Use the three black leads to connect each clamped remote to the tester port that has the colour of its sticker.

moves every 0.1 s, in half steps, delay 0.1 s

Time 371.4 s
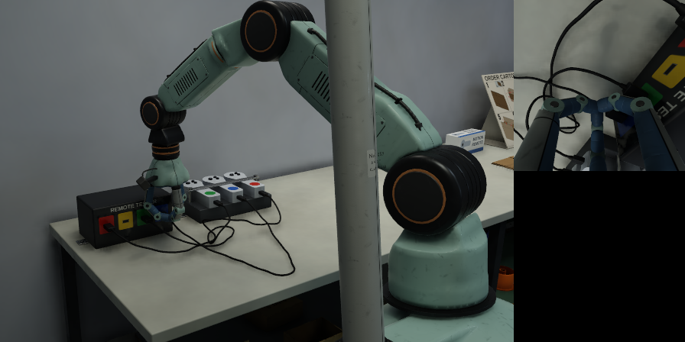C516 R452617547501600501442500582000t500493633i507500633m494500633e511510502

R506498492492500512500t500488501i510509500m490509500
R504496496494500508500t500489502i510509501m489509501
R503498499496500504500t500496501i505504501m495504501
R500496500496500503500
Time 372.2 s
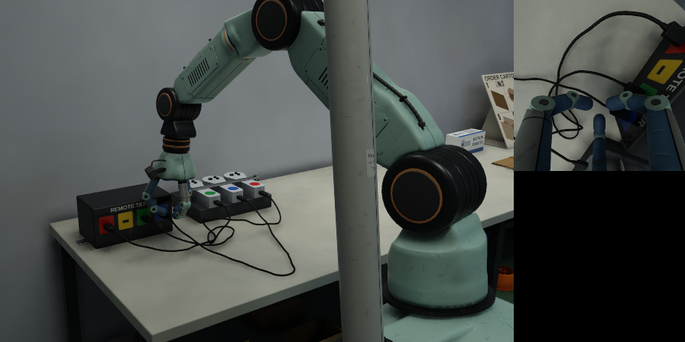C516 R454613545492599494442501582022t500481633i517509632m484510632e516505502

R527426460507500490500
R536426446509500487500
R542430438509500487500
R546440436509500487500
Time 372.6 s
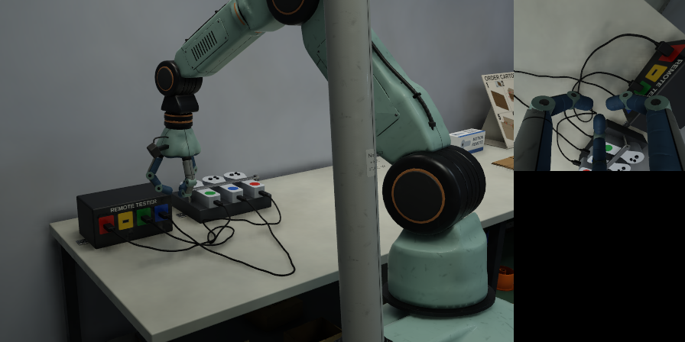C516 R459597537498600499442500582022t500482633i516509632m484510632e522493492

R546448436505500489500
R542458443
R534468455
R523478467
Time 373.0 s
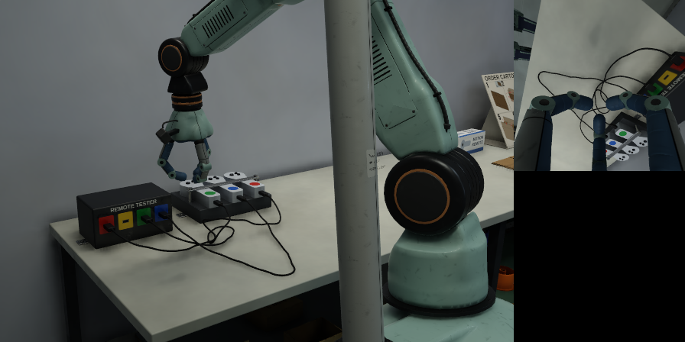C516 R469585524504600503442500582022t500482633i516509632m484510632e532483481

R511490483
R503498495
hold
hold
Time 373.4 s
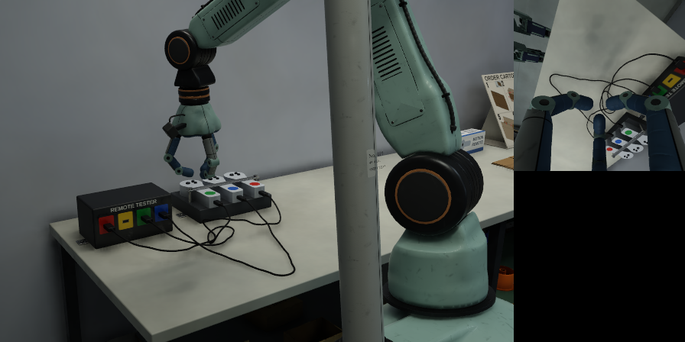C516 R473582519504600503442500582022t500482633i516509632m484510632e536480478

Rt500498503i502501503m498501503
Rt500484511i513508511m487508511
Rt500463516i533519517m467519517
Rt500446511i547527512m453527512
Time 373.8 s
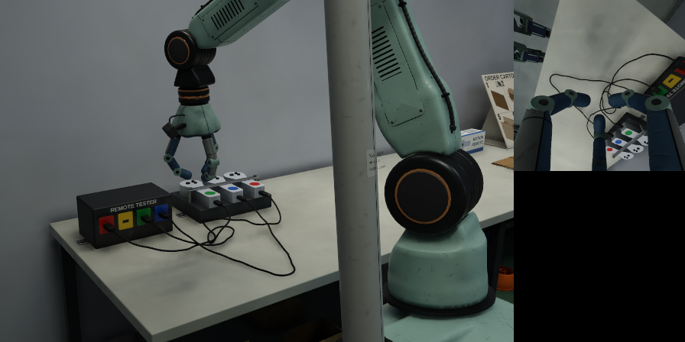C516 R473582519505600503442501582039t500472641i524514640m476514640e536480478

Rt500454503i541524503m459524503
Rt500472497
hold
Rm497502498
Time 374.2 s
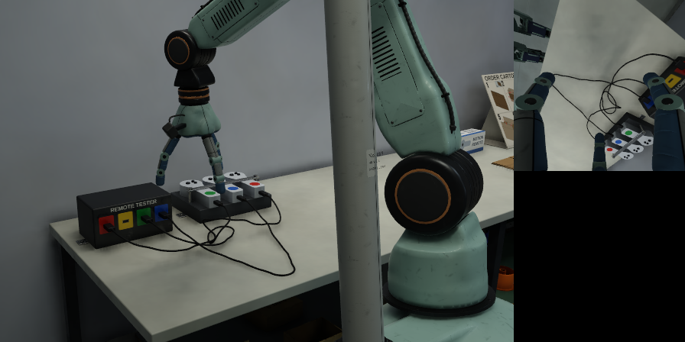C516 R473582519505600503442501582142t500419647i569540648m431540648e536480478

hold
hold
hold
hold
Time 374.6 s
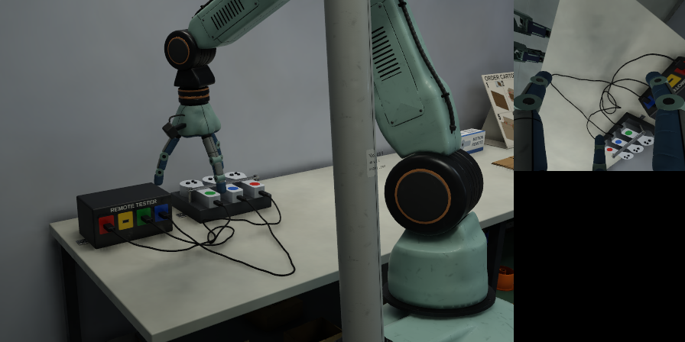C516 R473582519505600503442501582142t500417646i571541647m430541647e536480478

hold
hold
hold
hold
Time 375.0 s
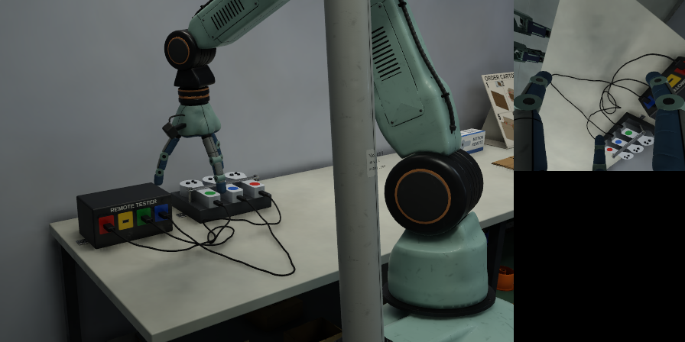C516 R473582519505600503442501582142t500417646i571541647m429541646e536480478

hold
hold
hold
hold
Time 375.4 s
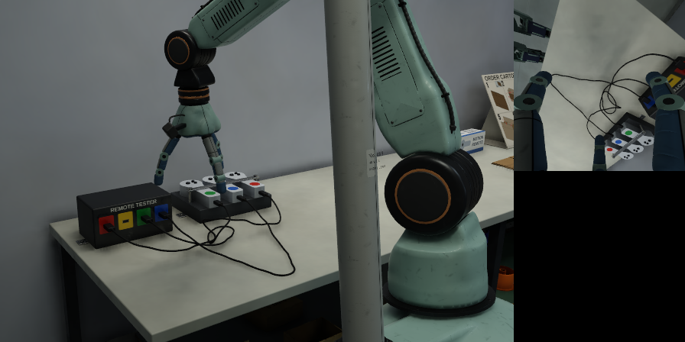C516 R473582519505600503442501582142t500417646i571541647m429541646e536480478

done
